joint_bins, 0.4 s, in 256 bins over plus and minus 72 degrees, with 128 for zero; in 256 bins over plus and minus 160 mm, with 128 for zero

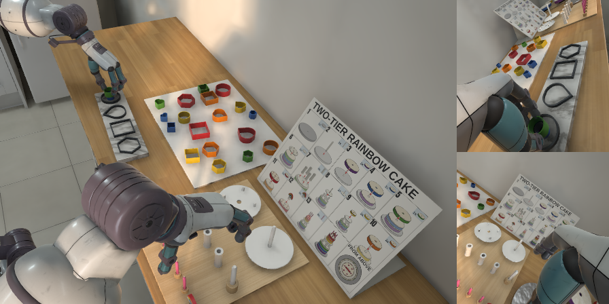R joints 131 100 -58 114 -85 87 -165, 518 -584 1127, 0 0 -100, 100 0 0, 119, tips 21 -14 152, 30 130 154, 6 130 155. L joints 130 76 -87 124 100 -56 -8, 619 250 921, 2 -3 -100, -58 82 -3, 25, tips 22 -34 153, 34 -83 155, 9 -76 153. Torso joints 279. Base. Camera 339 -887 1711, 42 58 -70, 84 -54 6

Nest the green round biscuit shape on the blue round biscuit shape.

128 128 128 128 128 128 128 255 128 128 128 128 128 128 128 128 128 126 128 128 128 127 130 128 21 128 128 128 128 128 128 128 128 128 128 128 128 128
